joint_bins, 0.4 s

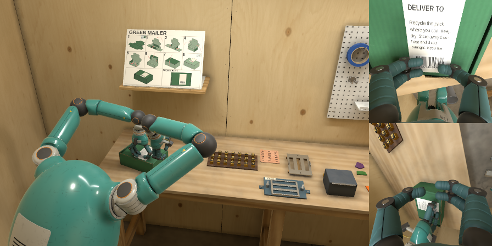R joints 146 70 -87 126 -86 82 85, 475 -109 987, 43 2 -90, -90 -3 -43, 16, tips 0 -17 129, 12 16 131, -12 16 131. L joints 135 52 -92 99 -72 82 -15, 500 58 892, 1 2 -100, 3 -100 -2, 26, tips 0 22 129, 12 -21 131, -12 -21 131. Torso joints 348. Base. Camera -598 -903 1863, 74 47 -47, 53 -85 -2

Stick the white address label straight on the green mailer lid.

128 128 128 128 128 128 128 34 128 128 128 128 128 128 128 128 128 133 130 130 126 133 132 126 59 128 129 128 128 128 128 128 129 128 128 128 128 128
